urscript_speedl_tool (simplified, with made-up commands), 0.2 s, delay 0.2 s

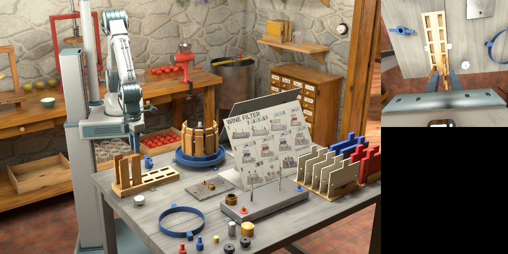R -233 701 1556, 0 100 1, 54 1 -84, 26. Base. Camera 882, -1 37 93, 100 2 0

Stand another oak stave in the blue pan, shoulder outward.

speedl(in_tool([0.002, 0.004, 0.096, 0.00, 0.00, 0.00]), a=5)
rq_move(195)
set_base([0.000, 0.000, 0.00])
